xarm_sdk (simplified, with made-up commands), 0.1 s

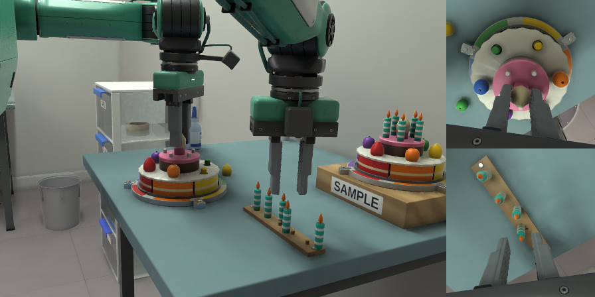R 527 -358 77, 0 0 -100, 96 -30 0, 27. L 430 -127 98, 0 0 -100, -64 -77 0, 22. Camera 248 -854 260, 33 91 -23, 94 -34 3
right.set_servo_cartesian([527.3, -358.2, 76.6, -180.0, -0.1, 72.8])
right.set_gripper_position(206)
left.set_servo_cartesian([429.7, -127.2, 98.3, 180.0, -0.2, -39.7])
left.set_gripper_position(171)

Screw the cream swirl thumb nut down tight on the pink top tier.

right.set_servo_cartesian([527.4, -358.0, 76.8, -180.0, -0.1, 72.9])
left.set_servo_cartesian([429.4, -126.2, 96.5, 180.0, -0.1, -68.3])
left.set_gripper_position(0)
